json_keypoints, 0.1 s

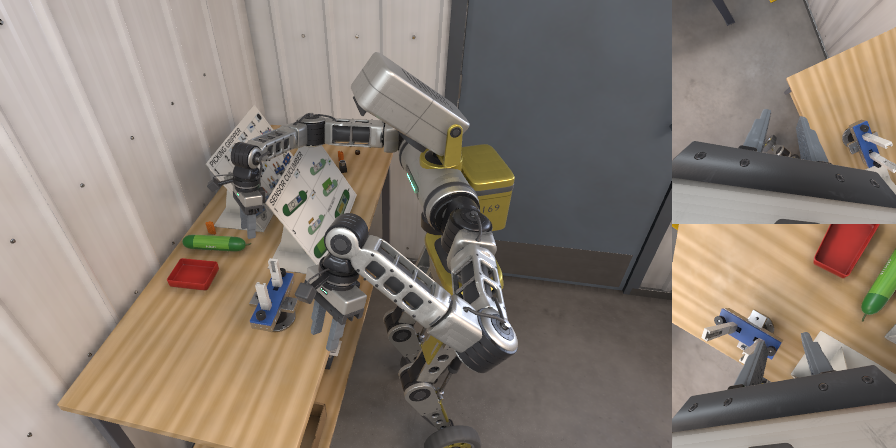R 547 -49 1074, 16 18 -97, 33 -94 -12, 48. L 385 424 1182, 28 17 -95, 50 -87 -1, 37. Base. Camera 388 966 1883, -6 -77 -63, -99 14 -7
{"right": {"points": [527.9, -71.1, 1190.4, 535.9, -17.4, 1078.1, 558.3, -80.9, 1069.8]}, "left": {"points": [352.2, 403.5, 1295.8, 399.7, 399.3, 1182.1, 371.1, 448.8, 1182.6]}, "base": [0.0, 0.0, 0.000]}

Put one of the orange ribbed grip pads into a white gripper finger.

{"right": {"points": [526.5, -100.8, 1190.0, 543.6, -49.6, 1077.6, 555.4, -115.8, 1069.6]}, "left": {"points": [352.2, 403.5, 1295.8, 399.7, 399.3, 1182.1, 371.1, 448.7, 1182.6]}}
